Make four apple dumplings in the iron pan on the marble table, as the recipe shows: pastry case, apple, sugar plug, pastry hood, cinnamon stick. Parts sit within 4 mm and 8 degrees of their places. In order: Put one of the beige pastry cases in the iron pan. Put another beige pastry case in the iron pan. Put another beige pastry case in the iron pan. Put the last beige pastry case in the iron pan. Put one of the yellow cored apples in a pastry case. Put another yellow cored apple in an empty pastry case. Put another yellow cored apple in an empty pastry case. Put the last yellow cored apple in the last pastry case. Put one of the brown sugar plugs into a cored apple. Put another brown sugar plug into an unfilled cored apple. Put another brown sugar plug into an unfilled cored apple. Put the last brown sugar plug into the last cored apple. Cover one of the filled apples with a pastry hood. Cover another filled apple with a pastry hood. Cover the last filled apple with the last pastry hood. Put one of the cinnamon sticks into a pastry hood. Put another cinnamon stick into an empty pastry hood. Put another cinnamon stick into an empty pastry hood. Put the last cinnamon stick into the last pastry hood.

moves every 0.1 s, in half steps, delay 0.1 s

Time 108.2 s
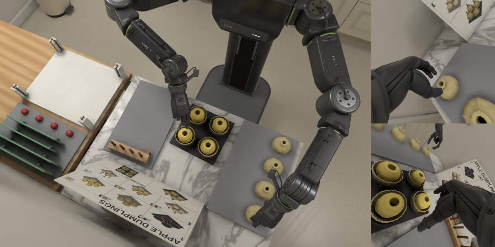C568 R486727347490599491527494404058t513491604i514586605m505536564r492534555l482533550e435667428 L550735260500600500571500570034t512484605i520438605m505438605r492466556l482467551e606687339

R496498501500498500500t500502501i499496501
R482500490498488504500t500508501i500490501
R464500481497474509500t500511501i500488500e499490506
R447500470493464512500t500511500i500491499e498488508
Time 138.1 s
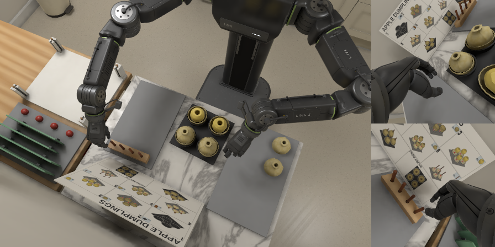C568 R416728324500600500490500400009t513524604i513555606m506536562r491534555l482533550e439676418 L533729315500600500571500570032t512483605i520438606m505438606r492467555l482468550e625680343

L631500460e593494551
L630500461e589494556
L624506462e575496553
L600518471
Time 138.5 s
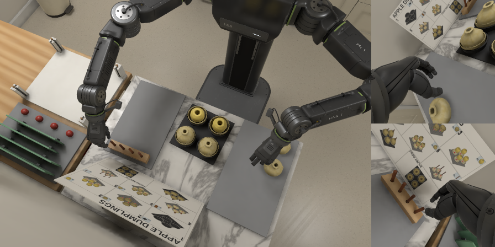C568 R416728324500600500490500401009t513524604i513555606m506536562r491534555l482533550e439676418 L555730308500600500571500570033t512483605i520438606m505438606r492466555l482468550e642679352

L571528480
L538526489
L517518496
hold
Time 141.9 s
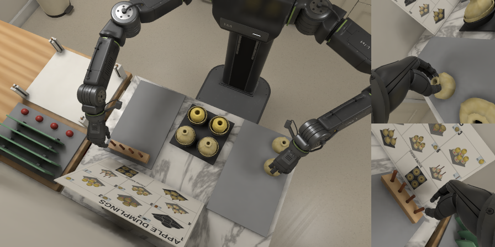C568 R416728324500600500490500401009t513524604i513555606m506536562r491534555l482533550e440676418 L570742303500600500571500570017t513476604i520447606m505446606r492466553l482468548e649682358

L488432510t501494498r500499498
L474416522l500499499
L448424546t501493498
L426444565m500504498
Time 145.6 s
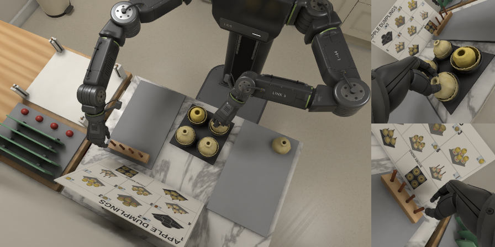C568 R415728324500600500490500401009t513524604i513555606m506536562r491534555l482533550e439676418 L521735345500600501572500570016t513475604i520447605m506446606r492464548l482466544e610679339

Lt500495499m499503499
Lt500498500i500501500m500501500
Lt500501500i500499500m500499500
Lt500501500i500498500m500498500
L501498502t500502500i500498500m500498500
Lt500502500i500497500m500497500
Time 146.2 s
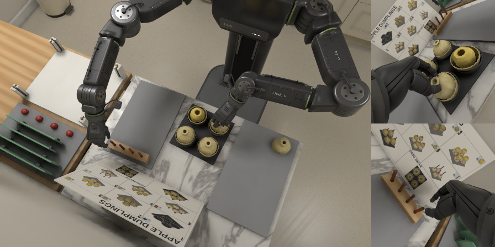C568 R415728324500600500490500401009t513524604i513555606m506536562r491534555l482533550e439676418 L521736346500600501572500570020t513477605i520446605m505444606r492464548l482466544e610679339

Lt500503500i500496500m500497500
Lm500497500r500500501l500500501
L503496501t500501500r500500503l500501502
L511480498m500500499l501502503
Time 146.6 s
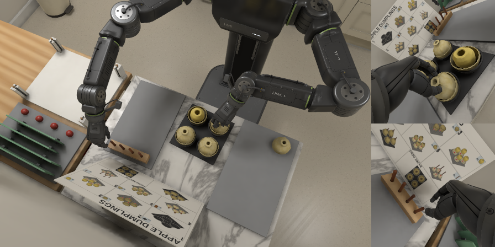C568 R415728324500600500490500401009t513524604i513555606m506536562r491534555l482533550e439676418 L521735346500600501572500570026t512480605i520442605m505441606r492464549l482466545e610679339

L524466494r500502504
Re502502496 L557464482l500501502e564474513
L590474470t500502500i500498500m500498500r500502503e600482528
L615486461t500503500i500496500m500497500r500500502l500500501e624488543
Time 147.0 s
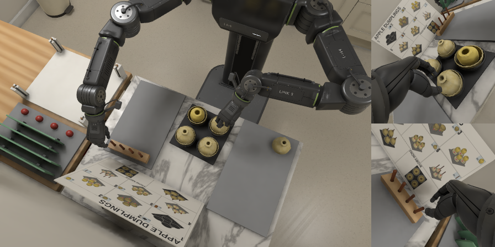C568 R415728324500600500490500401009t513524604i513555606m506536562r491534555l482533550e439676418 L526731344500600500572500570027t512480605i520441605m505441605r492466553l482468548e615677340

L626494459t500503500i500497500l500500501e635498557
L627496458e631502570
L626498456e623506580
L626500456499498498500l500499501e612504587
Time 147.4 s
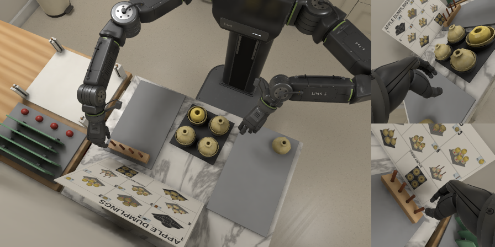C568 R416728324500600500490500400009t513524604i513555606m506536562r491534555l482533550e439676418 L548729336499600500572500570032t512483605i520438605m505438605r492466555l482468549e637675349

L625500457
L623502458
L620508460
L596518468
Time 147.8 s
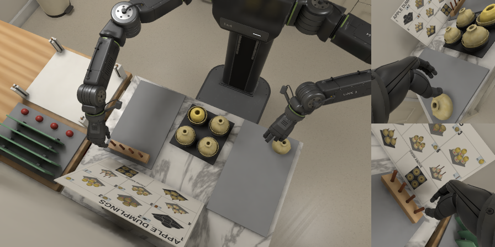C568 R416728324500600500490500400009t513524604i513555606m506536562r491534555l482533550e439677418 L569730328500600500571500570033t512483605i520438605m505438605r492466555l482467550e656676365

L570526479
L536526489
L516518495
L503510501
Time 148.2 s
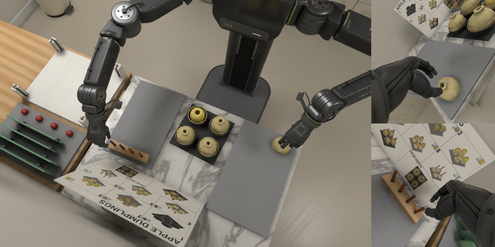C568 R416728324500600500490500401009t513524604i513555606m506536562r491534555l482533550e440677418 L580734324500600500571500570033t512483605i520438605m505438605r492466555l482467550e663678374

hold
hold
hold
hold
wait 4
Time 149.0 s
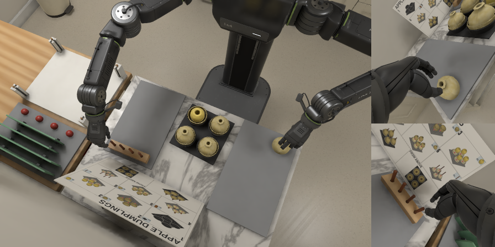C568 R416728324500600500490500401009t513524604i513555606m506536562r491534555l482533550e440677418 L581735324500600500571500570033t512483605i520438605m505438605r492466555l482467550e663678374

L499512503
L498526501
L498532501
L499528503
L499518503
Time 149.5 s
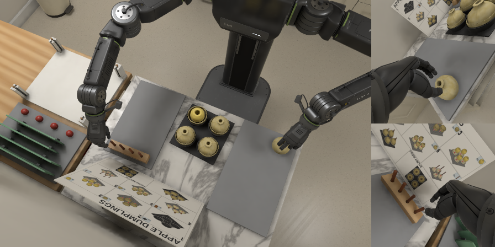C568 R416728324500600500490500401009t513524604i513555606m506536562r491534555l482533550e440677418 L580738324500600500571500570033t512483605i520438605m505438605r492466555l482467550e663679374

L499512503
hold
L499504503t500496500i500503500m500503500
L499502503t500494500i500505500m500505500
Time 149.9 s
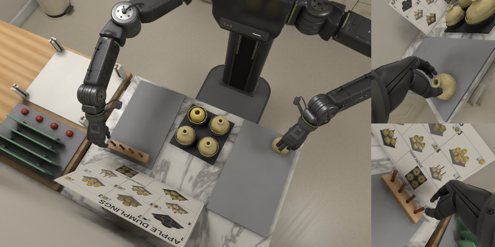C568 R416728324500600500490500401009t513524604i513555606m506536562r491534555l482533550e440677418 L580741324500600500571500570033t512483605i520438605m505438605r492466555l482467550e662679373

Lt500494500i500505500m500505500
L501500502t500495500i500505500m500505500
Lt500495500i500505500m500505500
Lt500500499i500506500m500501500
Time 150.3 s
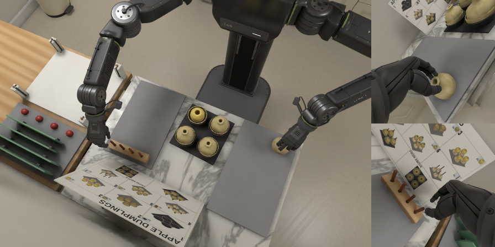C568 R416728324500600500490500401009t513524604i513555606m506536562r491534555l482533550e440677418 L580742324500600500571500570022t512477605i520444605m505443605r492466555l482467550e662679373

Li500504500
Lt501493498i499502499m500503499
Lt501489498m500504499r499500498l500500498
Lt501492499i499500499m500503499
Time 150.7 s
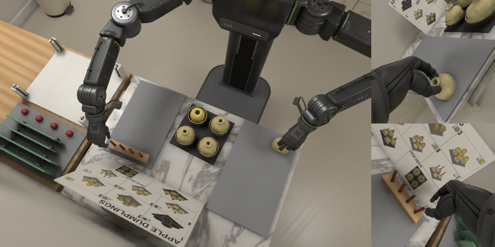C568 R416728324500600500490500401009t513524604i513555606m506536562r491534555l482533550e440677418 L580742324500600500571500570020t512478604i520447606m505445605r492466555l482467550e662679373

L499496503i500502499r500500498
L499480503i500503499r500500498l501500498
L498456504t500494499
L490424507r500499498
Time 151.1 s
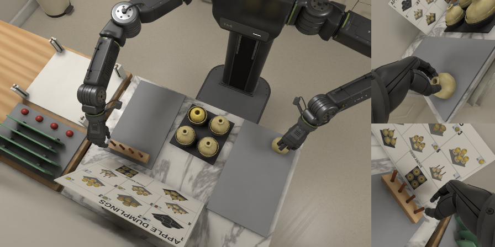C568 R416728324500600500490500401009t513524604i513555606m506536562r491534555l482533550e440677418 L580741324500600500571500570018t513476604i520446605m506444605r492466552l482467548e663679373

L476404511
L446406523m500504498l500499499
L418422535t500493498i499503499r500499498
L391452545t500492498i499504499m499505498l500499498e432476418
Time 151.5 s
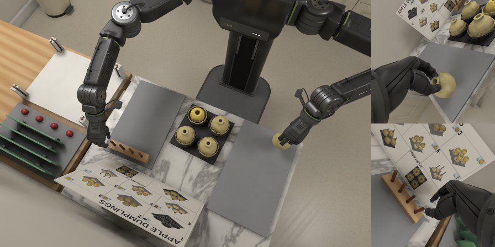C568 R416728324500600500490500401009t513524604i513555606m506536562r491534555l482533550e440677418 L577727326500600500571500570018t513475605i520446605m506445605r492465551l482467546e662677372

L380476550e416470407
L374490551t499493498r500500499e393474402
L373496554m500504499e387478407
L373498554e372486414
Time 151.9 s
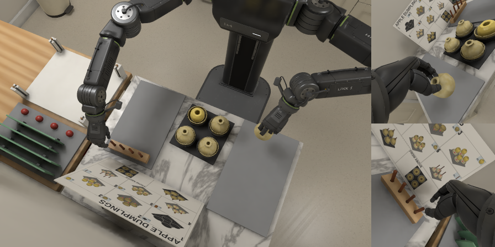C568 R416728324500600500490500401009t513524604i513555606m506536562r491534555l482533550e440677418 L557721333501600500571500570017t513475605i520447605m505445605r492465549l482466544e649673357

L373498554e360486424
L373500554e356486436
L373498554e349476451
L373498554e343452468
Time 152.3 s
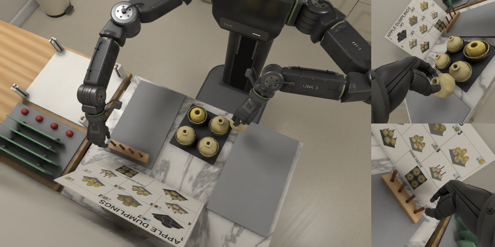C568 R416728324500600500490500401009t513524604i513555606m506536562r491534555l482533550e439676418 L535721342501600500571499570016t512475604i520447605m505445605r492465549l482466544e626670344

L375498553e346448483
L376504552e347448500
L382510550e356462510
L405522541e384484513
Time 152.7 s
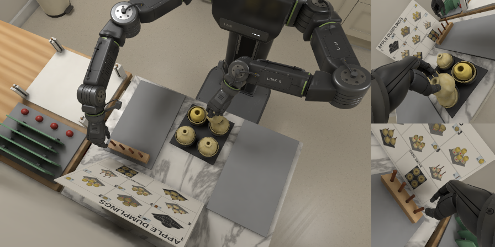C568 R415728324500600500490500401009t513524604i513555606m506536562r491534555l482533550e439676418 L513721351501600500571499570016t512475604i520447605m505445605r492465549l482466544e599662340

L433530529
L467528515
L487520506
hold
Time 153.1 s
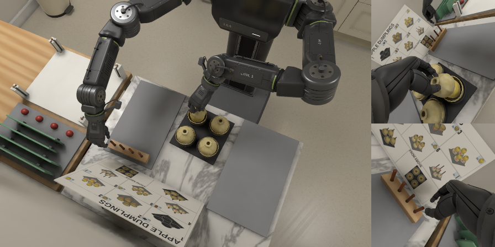C568 R415728324500600500490500401009t513524604i513555606m506536562r491534555l482533550e439677418 L499726357501600500571499570016t512475604i520447605m505445605r492465549l482466544e582661342

L503504501
hold
hold
L503500501
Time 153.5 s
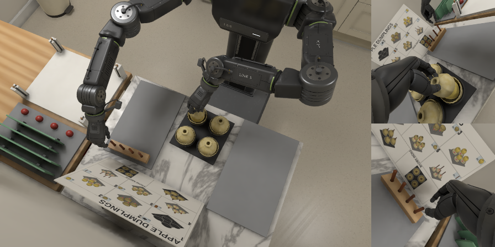C568 R415728324500600500490500401009t513524604i513555606m506536562r491534555l482533550e439677418 L498727357500600500571500570016t512474604i520447605m505445605r492465549l482466544e581662341

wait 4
L506498501
hold
hold
hold
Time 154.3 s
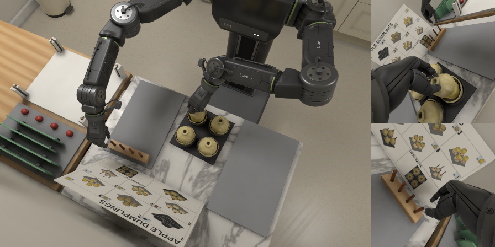C568 R415728324500600500490500401009t513524604i513555606m506536562r491534555l482533550e439677418 L499727357500600500571500570016t512474604i520448605m505445605r492465549l482466544e582662341

hold
L504516502
L505530504
L503538505
L502534503
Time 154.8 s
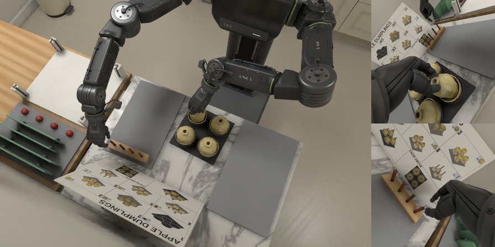C568 R415728324500600500490500401009t513524604i513555606m506536562r491534555l482533550e439677418 L499730357500600500571500570016t512474604i520448605m505445605r492465549l482466544e581664341

L502526503
L504518502
L503510501i500502500m500505498
hold
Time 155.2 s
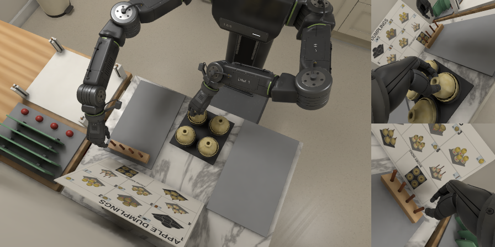C568 R415728324500600500490500401009t513524604i513555606m506536562r491534555l482533550e439677418 L499735357500600500571500570016t512475604i520447605m505445605r492465549l482466544e580667341

L503502501
Lt500495499i500502500m500504499
Lt500498500i500501500m500501500
L503498501t500501500i500499500m500499500
Lt500501500i500498500m500499500
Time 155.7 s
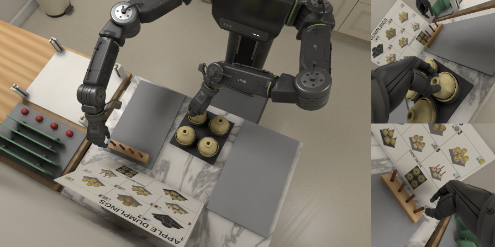C568 R415728324500600500490500401009t513524604i513555606m506536562r491534555l482533550e439677418 L499735357500600500571500570017t512476605i520447606m505445605r492465549l482466544e580668341

Lt500502500i500498500m500498500
Lt500502500i500497500m500498500
Lt500502500i500497500m500497500
Lt500502500i500497500m500499500r500500502l500500501
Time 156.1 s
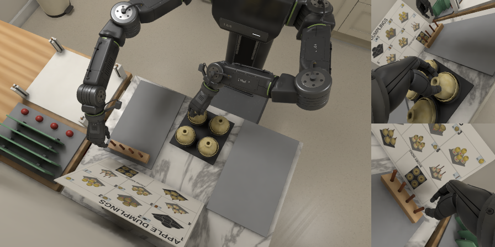C568 R415728324500600500490500401009t513524604i513555606m506536562r491534555l482533550e439677418 L499735357500600500571500570022t512478605i520444606m505442605r492465549l482466544e580668341

L503494501l500500502
L504474499t501501500r500502503l500501503e506480501
L512452497r500502503l500500503e516466502
L541436485r500502503l500500501e551458498
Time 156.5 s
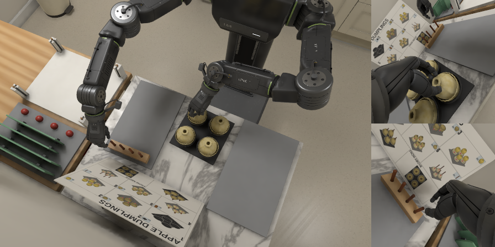C568 R415728324500600500490500401009t513524604i513555606m506536562r491534555l482533550e439677418 L499733357500600500571500570025t512479605i520442606m505441605r492466551l482466547e581667341

L573436474t500502500i500498500m500498500r500500502l500500501e589460494
L602450459t500507500i500493500m500493500l500500501e621472495
L620464453t500507500r500499502l501501502e637486501
L628478450e648496511
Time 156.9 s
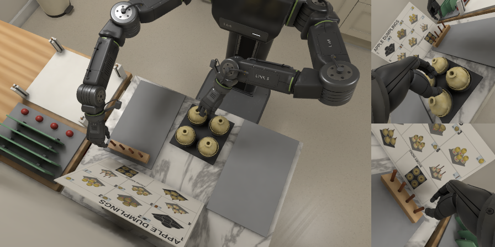C568 R415728324500600500490500400009t513524604i513555606m506536562r491534555l482533550e439676418 L511723352500600500571500570034t512483605i520438606m505437606r492467554l482466548e593660340

L628482450l500500501e653502522
L628482450l500500501e652508535
L628482450e650514548
L626482449e648524559
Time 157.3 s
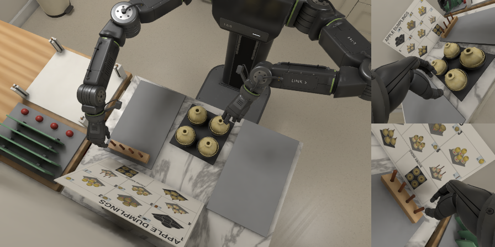C568 R415728324500600500490500400009t513524604i513555606m506536562r491534555l482533550e439677418 L533720343499600500571501570040t512487605i520435606m505435606r492466555l482467550e620660343

L626484449e639530570
L626484449e628534579
L621484452
L607484459
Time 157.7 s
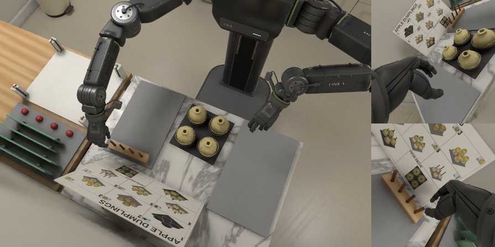C568 R416728324500600500490500400009t513524604i513555606m506536562r491534555l482533550e439677418 L554717334499600500571501570040t512487605i520435606m505435606r492466556l482467550e644664355

L585488469
L552494481
hold
L508498497
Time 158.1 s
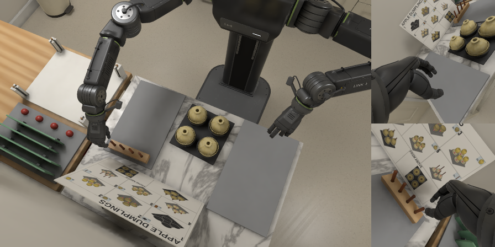C568 R416728324500600500490500401009t513524604i513555606m506536562r491534555l482533550e440677418 L568715329500600500571500570040t512487605i520435606m505435606r492466556l482467550e657670366

hold
hold
hold
Rt499496501i500505501
Rt499486502i499516501
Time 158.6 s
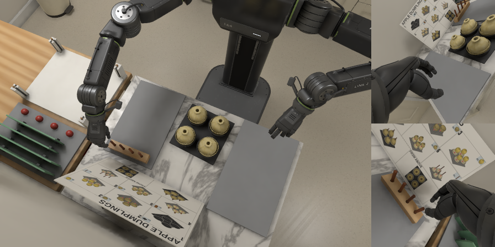C568 R416728324500600500490500401009t513524604i513555606m506536562r491534555l482533550e440677418 L568715329500600500571500570040t512487605i520435606m505435606r492466556l482467550e657671366

Rt499474501i500527500
Rt500471498i500528497
Rt500479497i501518497
hold
